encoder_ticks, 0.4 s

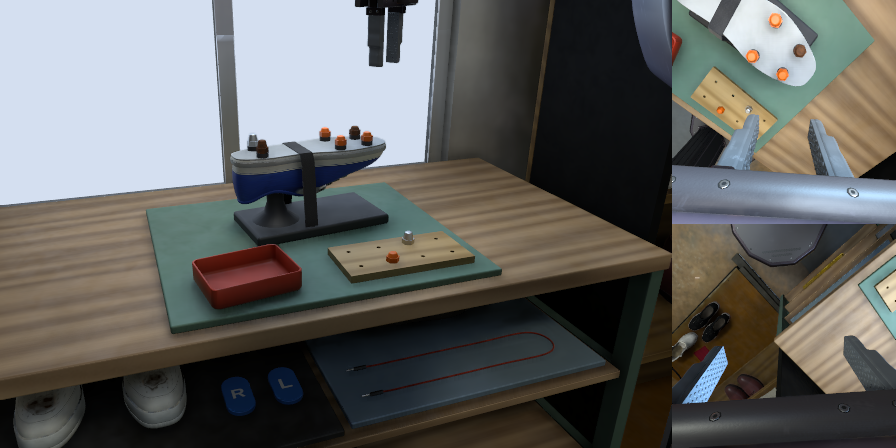R joints 154 13 -113 124 -46 47 -153, 307 5 380, 0 0 -100, 0 100 0, 110. L joints -19 133 1 107 -55 32 20, 433 424 285, 0 0 -100, 96 -27 0, 46. Torso joints 799. Base. Camera -504 235 406, 89 25 -39, 28 -96 1
3797,2201,765,3464,1526,2581,312,110,1831,3565,2063,3267,1425,2412,2275,46,799,0,0,2048

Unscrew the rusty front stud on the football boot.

3796,2201,765,3465,1526,2580,312,110,1779,3571,2062,3195,1442,2428,1761,34,800,0,0,2048
